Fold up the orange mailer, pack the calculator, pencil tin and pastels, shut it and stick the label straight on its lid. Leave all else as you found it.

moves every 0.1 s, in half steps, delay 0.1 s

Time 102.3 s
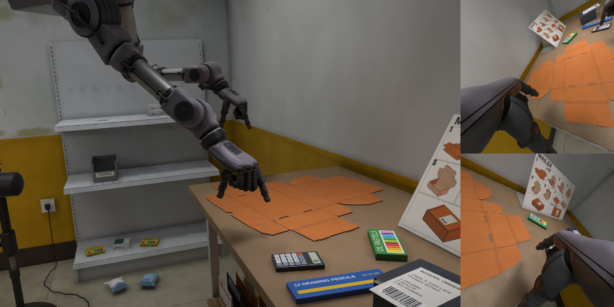C512 R510576464500600500593500462072t515488623i526605625m505544575r489540566l473537560e432469468 L500551592500600499407500537071t515512623i526395625m505457574r489460567l473463560e399495624

B526437588
B526438586
B525440583
B525440583
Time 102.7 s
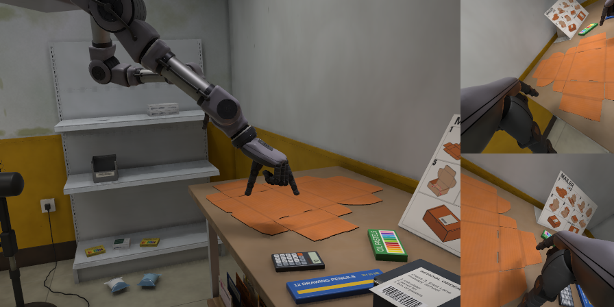C512 R527576472500600500599500487072t515488623i526605625m505544575r489540566l473537560e452469456 L486551594500600500401500513071t515512623i526395625m505457574r489460567l473463560e379495598

B523444578
B523445576
B522447573
B520450570
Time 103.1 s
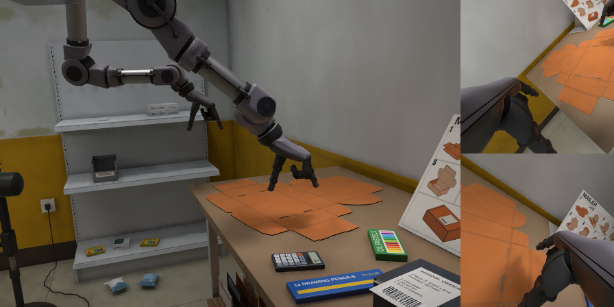C512 R540576481500600500600500508072t515488623i526605625m505544575r489540566l473537560e466469451 L475551592500600500400500492071t515512623i526395625m505457574r489460567l473463560e371495578

B518454565
B517456561
B516459556
B514463550
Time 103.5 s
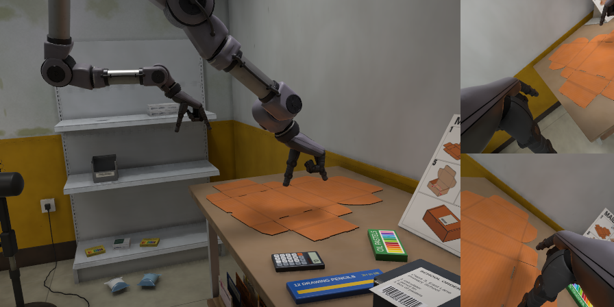C512 R551576493500600500596500529072t515488623i526605625m505544575r489540566l473537560e487469448 L463551588500600500404500471071t515512623i526395625m505457574r489460567l473463560e365495550

B512467546
B510471539
B509475533
B507480527
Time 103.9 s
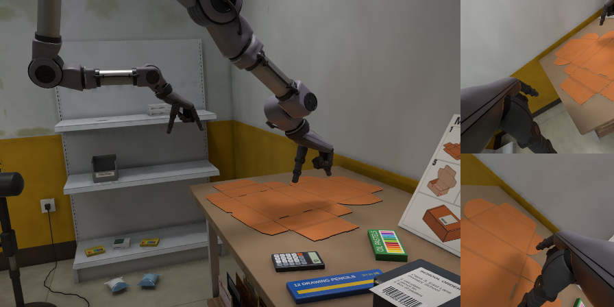C512 R556576502500600500591500541072t515488623i526605625m505544575r489540566l473537560e498469449 L457551584500600500409500459071t515512623i526395625m505457574r489460567l473463560e364495534

B506485521
B504489515
B502494508
hold
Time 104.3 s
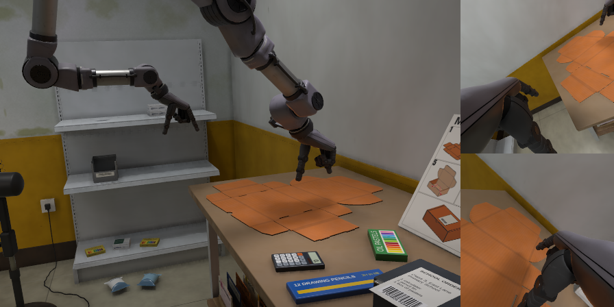C512 R558576506500600500589500546072t515488623i526605625m505544575r489540566l473537560e502469449 L455551583500600500411500454071t515512623i526395625m505457574r489460567l473463560e364495529

hold
hold
hold
hold
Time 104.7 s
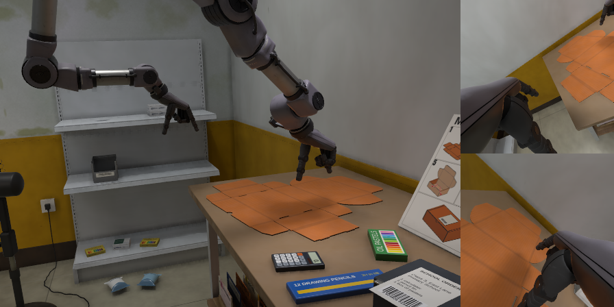C512 R558576506500600500589500546072t515488623i526605625m505544575r489540566l473537560e502469449 L454551582500600500411500454071t515512623i526395625m505457574r489460567l473463560e364495529

R502502499499500498500
R504506499498502494500
R506508498499502490500
R508508498500504485500
R512506492499506482500
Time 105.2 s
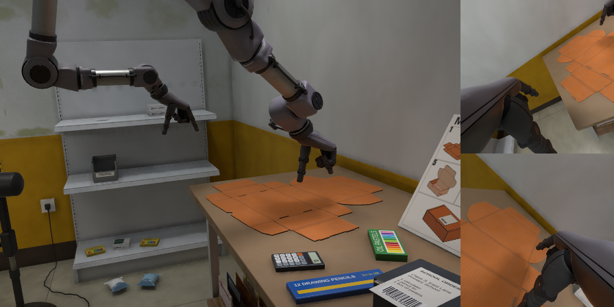C512 R560577506505600499589496545072t515488623i526605625m505544575r489540566l473537560e498474448 L454551582500600500411500454071t515512623i526395625m505457574r489460567l473463560e364495528

R513502486498508480500
R515494481500510477500
R517486479502512477500
R517482479502512477500
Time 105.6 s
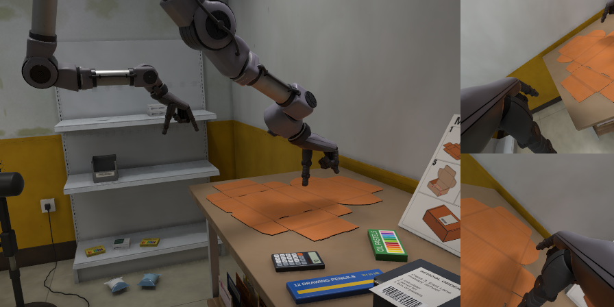C512 R563577502520598499590482539072t515488623i526605625m505544575r489540566l473537560e487484444 L454551582500600500411500454071t515512623i526395625m505457574r489460567l473463560e364495529

R514480477500512479500
R509482481500508484500
R505488488499506490500
hold
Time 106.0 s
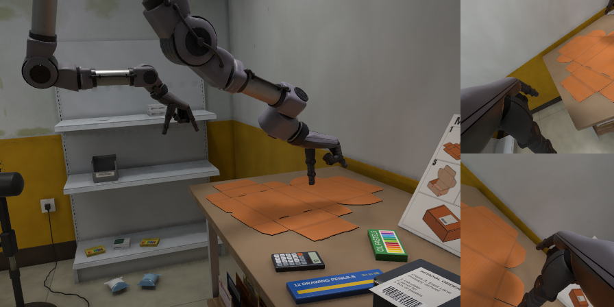C512 R566573498532595497590470533072t515488623i526605625m505544575r489540566l473537560e480489442 L454551582500600500411500454071t515512623i526395625m505457574r489460567l473463560e364495529

hold
R500500500
hold
R503500495t500502501i500498501 L501500502t500498501i500502501
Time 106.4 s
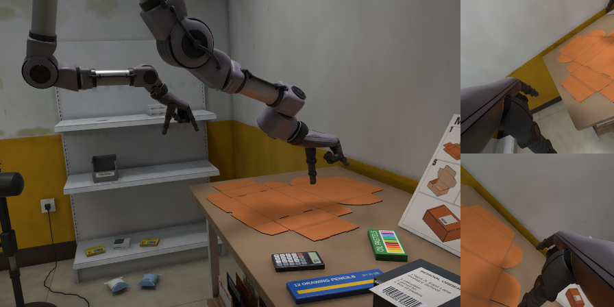C512 R567572498533594497590469532072t515488623i526605625m505544575r489540566l473537560e479489443 L454551582500600500411500454071t515512623i526395625m505457574r489460567l473463560e364495528

R512500478498502494500t500505501i499495501 L505502509506494498500t500495501i499505501
R525500456494506485500t500508501i499492501 L509504516512488499500t500492501i499508501
R537494433492506477500t500510501i499491500 L514504521516484498500t500490501i499509500
R546486421492506471500t500511501i499491500 L518502528522482496500t500489501i499509500
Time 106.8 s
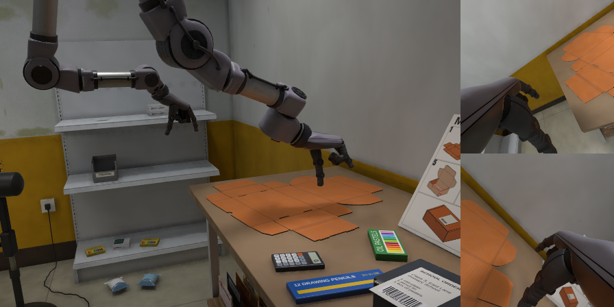C512 R570572492539592494588464531062t515493624i525597626m505544575r489540566l473537560e479489441 L456552585501600505414503449062t515507624i525403626m505457574r489460567l473463560e366496527

R552478413493504467500i499490495 L524500526524482495500i499510495
R552468419492502465500i499490491 L529496523525484493500i499510491
R548460428494496464500t500502496i500495493 L536492519524486491500t500498496i500505493
R544452436494490464500t500505491i500496493 L541490513526490490500t500495491i500504493
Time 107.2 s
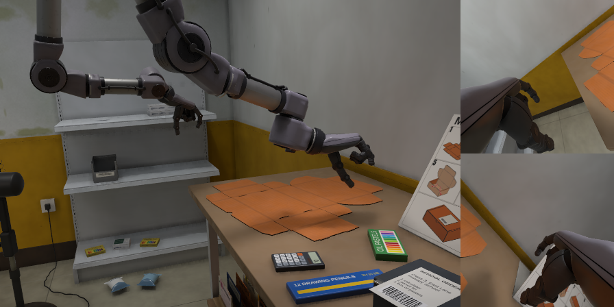C512 R583566473562578489576444532044t515504624i524583618m505544575r489540566l473537560e478492436 L462551592504597524422518440044t515496624i524417618m505457574r489460567l473463560e375499520

R537448448495484468500t500507490i500496494 L548490507524494489500t500493490i500504494
R531446462496480472500t500504493i500497496 L553488504524500489500t500496493i500503496
R522450475497476476500t500504493 L558484500521504488500t500496493
R513452488497472480500t500503500i500497499m500500499r500500499 L560484493519508486500t500497500i500503499m500500499r500500499
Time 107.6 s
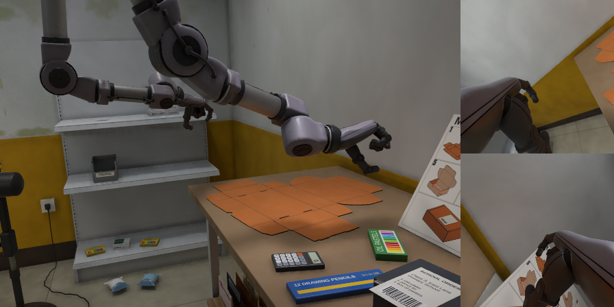C512 R591554464577563497558431543035t516512614i524579613m505544575r489540566l473537560e477493431 L473548593511591540425534443035t515488614i524421613m505457574r489460566l473463560e384501515

R502460499496470487500t500501499i500501500r500500499 L566484490517512487500t500499499i500499500m500500499
R494468508494466493500t500501498i500501500r500501500 L571486486515516486500t500499498i500499500m500499500
R486478518493466498500t500500497r500500501 L574486483513520486500t500500497m500500501
R479486522490466503500m500500501 L574488481509522487500
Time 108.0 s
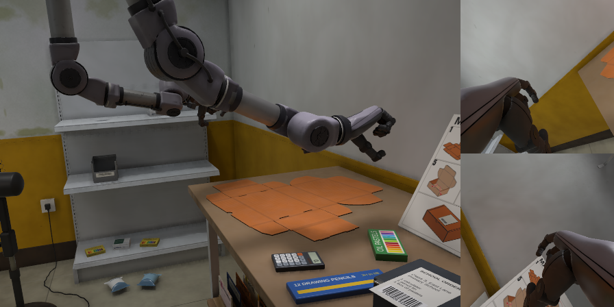C512 R590547466579559513542430558033t516514611i524579612m505544574r489540566l473537560e476495426 L489544591524584548423547456033t516486611i524421612m505456574r489460566l473463560e392502515

R470498527490468509500 L571492478504526486500
R465504531489468513500 L573492478503530487500
R458512535488468516500 L571492478501532489500e527496538
R454518536486470518500 L568494477497534490500e528494546
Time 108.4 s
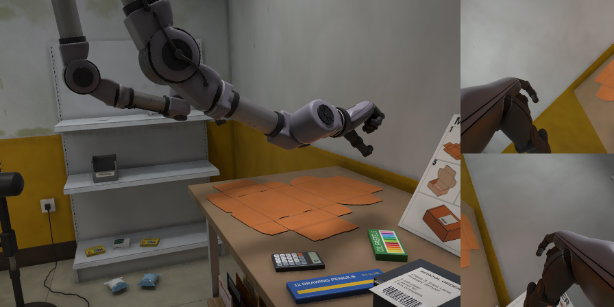C512 R583548473570567524533440573033t516513611i524579612m505544575r489540567l473537560e474496421 L505542586541580544421555474033t516487611i524421612m505456575r489460566l473463560e399501520

R451520539489472520500 L559498481493536496500e528492548
R449520539487472520500 L553494483491538496500
R450516543487472520500 L547490489489538499500
R448512546489474522500 L541488491488536503500
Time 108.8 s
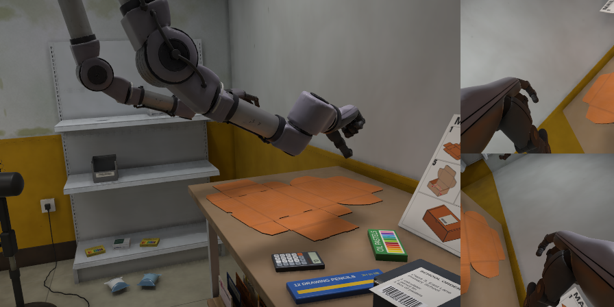C512 R572552482554579529525452584033t516513611i524579612m505544575r489540567l473537560e474497418 L518542581552581527417555492033t516487611i524421612m505456575r489460566l473463560e405499530

R450504550489474522500 L538484495488534508500
R450496550489472522500 L534480497486534510500
R450486551490472524500 L531474498487532512500
R451476553488472524500 L527470499488532516500
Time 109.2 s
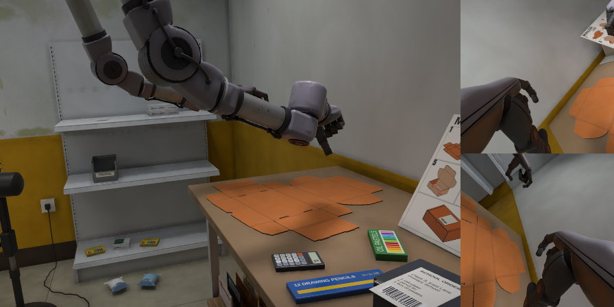C512 R560552492536588530516463592033t516513611i524579612m505544575r489540567l473537560e475496419 L525538578550586508413549508033t516487611i524421612m505456575r489460566l473463560e413494541

R454464550486472523500 L524466497490528517500
R459452547485470521500 L524462497493526519500
R461442538483472521500 L524462491495524520500
R466434533481474520500 L526462489498524523500
